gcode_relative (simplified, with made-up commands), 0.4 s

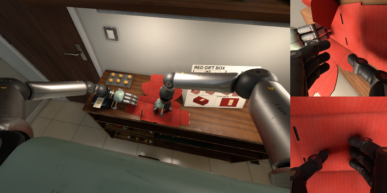R 494 -30 21, 3 1 -100, 0 100 1, 37, tips 0 -28 145, 23 25 147, 0 27 147, -23 26 146. L 506 166 65, 10 -88 -47, 33 48 -82, 30, tips 0 25 145, 23 -23 147, 0 -23 147, -23 -23 147. Base. Head 11 55. Camera 122 17 707, 56 11 -82, 19 -98 0

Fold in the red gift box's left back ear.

T1 G91 G1 X0.3 Y-0.2 Z-0.2 A0.0 B0.0 C0.0 S41.3
T1 M100 (thumb) 0.0 1.1 -0.6
T1 M100 (middle) 0.0 -1.1 -1.2
T2 G91 G1 X49.4 Y-14.5 Z-22.4 A2.2 B-13.4 C-14.3 S30.5
